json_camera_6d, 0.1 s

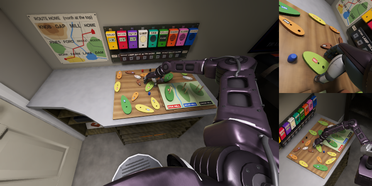R 74 -63 672, 1 64 77, -86 -38 33, 64, tips 12 1 104, 18 78 106, 3 78 105, -10 79 102, -23 78 91. Base. Head -17 50. Camera 505, 0 -64 -77
{"arm": {"position": [0.074, -0.063, 0.672], "rotation": [-0.504, 0.665, -0.551, -0.864, -0.383, 0.328], "gripper": 0.064, "thumb": [0.012, 0.001, 0.104], "index": [0.018, 0.078, 0.106], "middle": [0.003, 0.078, 0.105], "ring": [-0.010, 0.079, 0.102], "little": [-0.023, 0.078, 0.091]}, "base": [0.000, 0.000, 0.000], "head": [-0.297, 0.871]}

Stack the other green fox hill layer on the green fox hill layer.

{"arm": {"position": [0.075, -0.060, 0.675], "rotation": [-0.504, 0.666, -0.550, -0.864, -0.384, 0.327], "gripper": 0.064, "thumb": [0.013, 0.000, 0.104], "index": [0.018, 0.078, 0.105], "middle": [0.003, 0.077, 0.105], "ring": [-0.010, 0.080, 0.102], "little": [-0.024, 0.079, 0.090]}, "base": [0.000, 0.000, 0.000], "head": [-0.296, 0.871]}
